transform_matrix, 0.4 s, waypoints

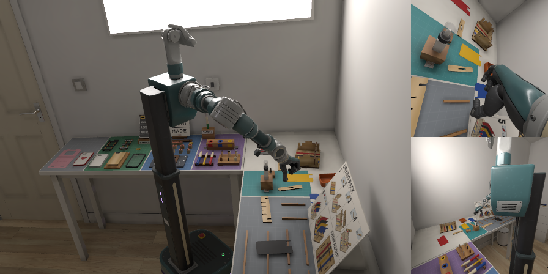R 272 -517 127, 1 -25 -97, 93 35 -8, 30, tips 16 15 107, 16 78 107, 6 43 74, -10 41 66, -22 39 59. Base. Camera -796 -1478 1115, 49 74 -46, 80 -59 -11
matrix: -0.356 0.935 0.010 0.272 0.905 0.347 -0.247 -0.517 -0.234 -0.079 -0.969 0.127; gripper: 0.030; thumb: 0.016 0.015 0.107; index: 0.016 0.078 0.107; middle: 0.006 0.043 0.074; ring: -0.010 0.041 0.066; little: -0.022 0.039 0.059
base: 0.000 0.000 0.000

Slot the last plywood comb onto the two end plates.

matrix: 0.091 0.996 0.021 0.221 0.987 -0.087 -0.136 -0.508 -0.134 0.033 -0.991 0.097; thumb: 0.015 0.016 0.107; middle: 0.006 0.043 0.073; little: -0.021 0.039 0.060
